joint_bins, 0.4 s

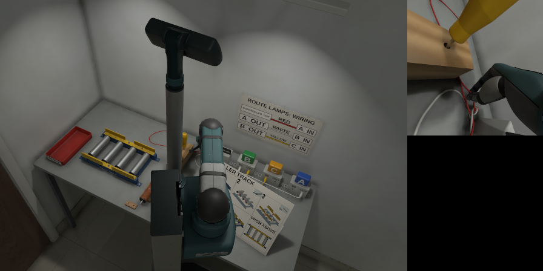R joints -84 83 68 -7 -19, 124 653 30, 20 -1 -98, -16 99 -4, 0, tips 15 39 125, 16 52 126, 7 45 63. Torso joints 824. Base. Camera -94 -544 1473, 12 67 -73, 99 -10 7

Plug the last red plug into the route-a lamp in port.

128 119 144 128 140 1 128 128 128 128 128 128 128 128 128 128 128 128 128
